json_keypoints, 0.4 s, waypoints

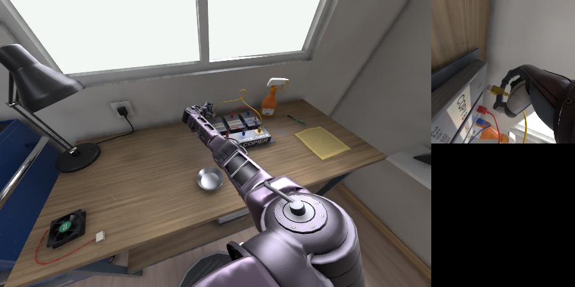R 633 -463 77, -25 -86 -45, 95 -30 5, 5, tips 16 26 91, 19 49 92, 5 38 53, -9 36 47, -18 35 43. Base. Head -39 46. Camera 115 -52 524, 54 -43 -72, -62 -78 0
{"arm": {"points": [662.9, -359.6, 130.9, 621.0, -458.9, 76.8, 644.9, -466.5, 78.1], "thumb": [16.0, 25.5, 91.0], "index": [18.5, 49.0, 91.9], "middle": [5.4, 37.6, 52.6], "ring": [-8.8, 35.8, 46.9], "little": [-18.3, 34.9, 42.6]}, "base": [0.0, 0.0, 0.000], "head": [-0.674, 0.801]}

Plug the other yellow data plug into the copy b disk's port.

{"arm": {"points": [661.9, -359.9, 122.5, 622.8, -460.0, 68.0, 641.9, -466.0, 69.1], "thumb": [18.0, 30.5, 89.0], "index": [16.5, 43.0, 88.9], "middle": [5.4, 37.8, 53.3], "ring": [-8.5, 35.6, 47.0], "little": [-17.8, 34.1, 43.3]}, "base": [0.0, 0.2, 0.000]}
